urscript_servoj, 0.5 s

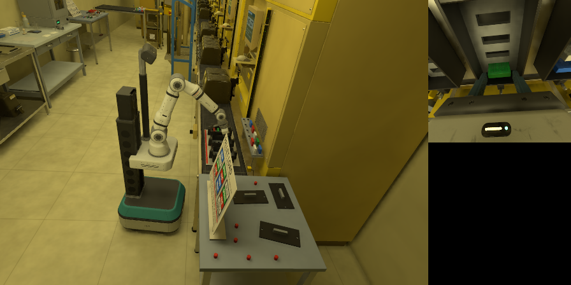R joints -9 12 119 -1 27 4, 563 74 33, 37 5 -93, -10 99 1, 57. Torso joints 304. Base. Camera 417 -1481 1048, 2 83 -56, 99 4 10
servoj([-0.1503, 0.2156, 2.0793, -0.0241, 0.4631, 0.0704])
rq_move(123)
set_torso([0.304])
set_base([0.000, 0.000, 0.0000])

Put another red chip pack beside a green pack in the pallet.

servoj([-0.1664, 0.2121, 1.8409, -0.0287, 0.7130, 0.0850])
rq_move(112)
set_base([0.000, 0.000, 0.0001])
